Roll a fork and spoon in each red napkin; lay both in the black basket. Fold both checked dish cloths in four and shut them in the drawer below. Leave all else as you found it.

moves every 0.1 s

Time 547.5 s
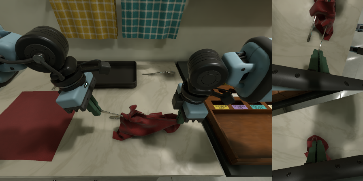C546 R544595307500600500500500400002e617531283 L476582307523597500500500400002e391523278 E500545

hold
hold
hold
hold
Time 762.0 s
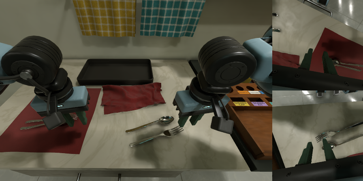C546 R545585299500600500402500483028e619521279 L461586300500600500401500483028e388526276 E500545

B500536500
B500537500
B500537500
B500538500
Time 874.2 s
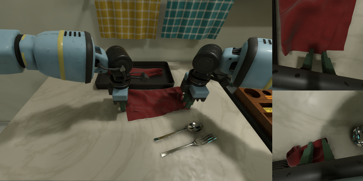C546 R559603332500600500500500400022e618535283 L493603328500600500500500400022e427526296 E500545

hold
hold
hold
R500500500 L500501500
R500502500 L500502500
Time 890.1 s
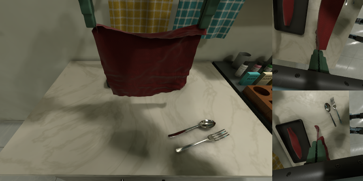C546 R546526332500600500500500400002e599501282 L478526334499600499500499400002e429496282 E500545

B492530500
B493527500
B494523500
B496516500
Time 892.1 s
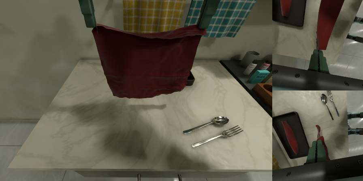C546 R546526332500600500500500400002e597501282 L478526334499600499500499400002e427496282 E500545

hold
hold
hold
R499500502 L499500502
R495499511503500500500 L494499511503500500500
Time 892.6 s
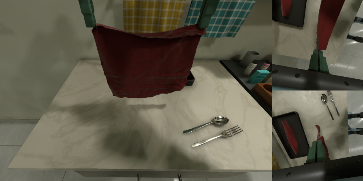C546 R546526333500600500500500400002e596501282 L477526335499600500500500400002e427496282 E500545

R489499521505500500500 L489499520505500500500
R486499526506500500500 L485499525506500499500
R486500526506500500500 L485500526507500499500
R487499526506500500500 L486499525507500500500
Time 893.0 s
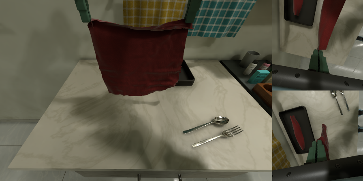C546 R540525344500600509500509400002e588501285 L471526345500600509500509400002e427497283 E500545

R488499525507501500500 L488499524507500500500
R492501523507501500500 L493501522507500500500
R497503521507500500500e493500501 L497503520507500500500
R500505519507500500500 L500504519507500500500
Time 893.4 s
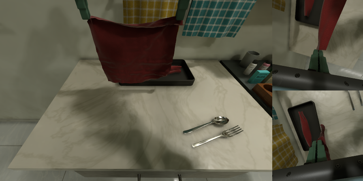C546 R537526354500598519500519402002e581502287 L468526355500598519500519402002e428499284 E500545

R501505517507500500500 L501505518507500500500
R500508511505500500500 L500508511505500500500
R500511504 L500511504
R500512500 L500512500
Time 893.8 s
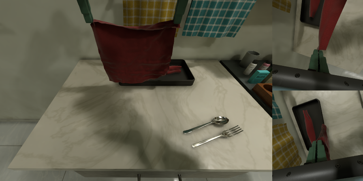C546 R537530357500597524500524403002e583503287 L469530359500597524500524403002e427501285 E500545

R500513498 L500514498
R500518491498500500500 L499518492498500500500
R500523484496500500500 L500523484496500500500e484503497
R500524479496500500500 L500524478496500500500
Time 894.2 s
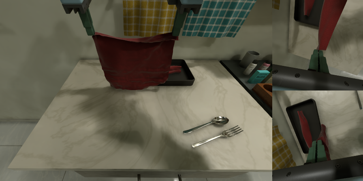C546 R537538353500598521500521402002e588507288 L469539354500598521499521402002e421503285 E500545

R501523477497500500500e520504496 L499522476497500500500
R500523475497500500500 L499523475497500500500
R500522475497500500500 L500523476496500500500
R500522476496500500500 L500522476
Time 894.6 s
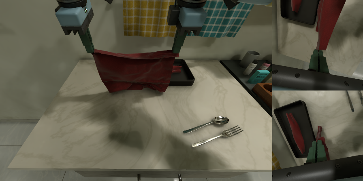C546 R537548342500599517500517401002e597509286 L469549343500599517499517401002e413505283 E500545

R500523476496500500500 L500523475497500500500
R500523475497500500500 L499523475496500500500e484516501
R500522475497500501500 L500523476496500499500e485516501
R500524474497500501500 L499525475497499500500
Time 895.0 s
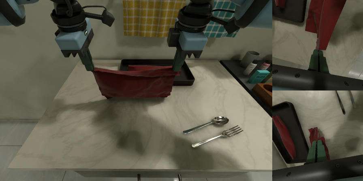C546 R537559331500599512499512401002e603513285 L468559332500599512500512401002e406510282 E500545

R500526473497499500500e511506497 L500526472497500500500
R500526472497500500500 L500526471497500500500
R500526471497500500500 L499526472497500500500
R500527471496500500500 L500527472497500500500
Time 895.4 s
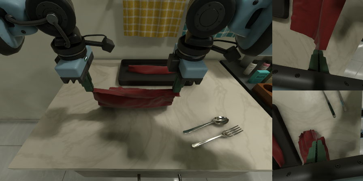C546 R537570318500600508500508400002e609516284 L468571320500600508500508400002e400514280 E500545

R500527472496500500500 L500527472496500500500
R500526473497500500500e507508499 L499527472496500500500
R500526473497500500500e506507499 L499526472497500500500
R500524474e504508500 L500524475498500500500
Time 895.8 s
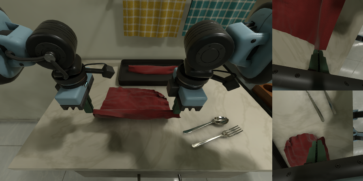C546 R537582306500600504500504400002e612520284 L468583307500600504500504400002e396518280 E500545

R500522476498500500500e503510501 L500522477498500500500
R500521478498500500500e502508501 L500521478498500500500
R500521478498500500500e502507501 L500521478498500500500
R500521478498500500500 L499521479498500500500
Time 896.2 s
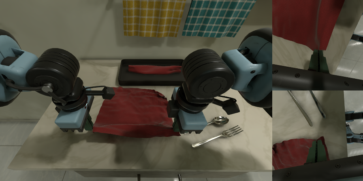C546 R537591296500600501500501400002e613524284 L468592298500600501500501400002e395522280 E500545

R500520479 L499520479e499506501
R500517482499500500500 L500518481e500504501
R500514484 L500515484
R500513485 L500513486
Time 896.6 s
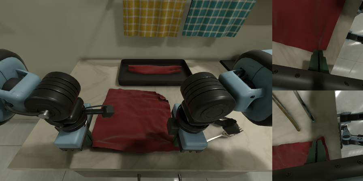C546 R537598288500600500499500400002e613527285 L468599290500600501500501400002e394524280 E500545

R500512487 L500511487
R500508492 L500507491499500500500
hold
hold
L500500500
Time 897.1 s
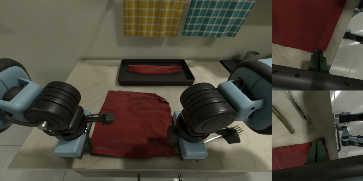C546 R537601286500600500500500400002e613529285 L468602287500600500500500400002e394526281 E500545

hold
hold
R500502499 L500502500
R500503499500500500509 L500504499500500500509
R499502499
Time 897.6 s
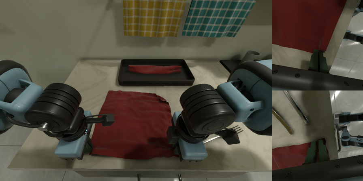C546 R537602285500600500499500400011e613529286 L468603286500600500500500400008e394526281 E500545

hold
hold
R500500500500500500511 L500499500500500500511
hold
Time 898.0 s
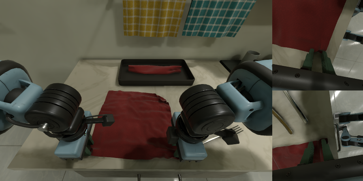C546 R537602285500600500499500400022e613529286 L468603286500600500500500400022e394526281 E500545

R501498499 L499498500
R502490500 L498490499
R502482501 L498482499500500500504
R503478501 L498479500
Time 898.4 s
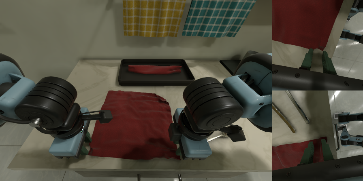C546 R538597285500600500499500400022e614527285 L468597286500600500500500400026e393524280 E500545

R504479501500499500500e506487492 L496479500500501500500e496486492
R510486505500498500500e510491490 L493482501500507500500e492489490
R516492509500497500500 L489485501500514500500
R519495511499496500500 L487487502500517500500
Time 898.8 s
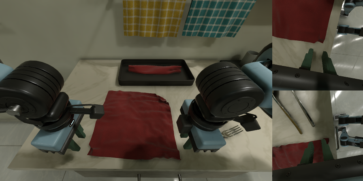C546 R543591288500600500503500400022e618524280 L464590287500600500486500401026e390521275 E500545

R520495511500496500500 L487487502500517500500
R520496511500496500500 L487488502500517500500
R519496511500496500500 L487488502500517500500
R519495511500496499500 L487487502500517501500
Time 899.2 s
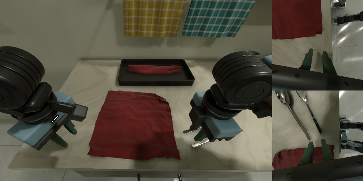C546 R552589293500600500509500400022e626526275 L458584287501600500461500408026e384521270 E500545

R519496511500496499500 L488488502500517501500
R519499510500496500500 L491491503500518500500e494499492
R518502510500497500500 L494494502499518500500e495498494
R517503510500497500500 L495495502499518500500
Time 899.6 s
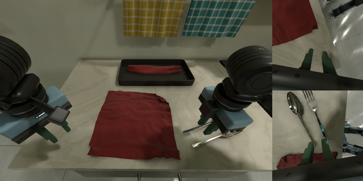C546 R560589298500600500515500401022e631528270 L455580288500600500437500422026e381521266 E500545

R517503511500496500500 L495496503500518500500
R517503511500496500500e507500491 L496496503500518500500
R517504510500497500500e506502492 L496496502500518500500
R517503510500497500500e507505492 L495496502500518500500
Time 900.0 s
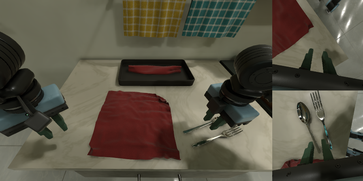C546 R567590302500600500520500402022e635530266 L453579290500600500418500442026e379522265 E500545

R517503510500497500500e507505492 L495496502500518500500
R517503510500496499500 L496495502500518501500
R516503509500496499500 L496495502500517501500
R510502506 L498497502500511500500
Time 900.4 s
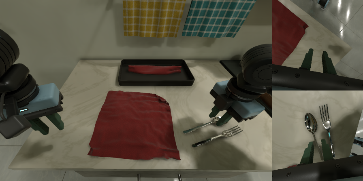C546 R574592306500600499525499403022e637532263 L451577290500600500406500465026e378523264 E500545

hold
hold
hold
R499506502
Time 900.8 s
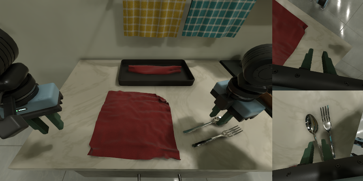C546 R574592307500600500525500403022e638532262 L451577291500600500406500466026e378523264 E500545

R498513503
R498515502500499500500
R498514502
R499513502
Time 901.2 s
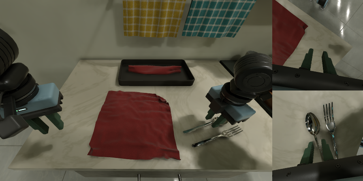C546 R574598308500600500526500404022e637534264 L451577291500600500406500466026e378523264 E500545

R500511501
R500510500
R500510500
R500506500
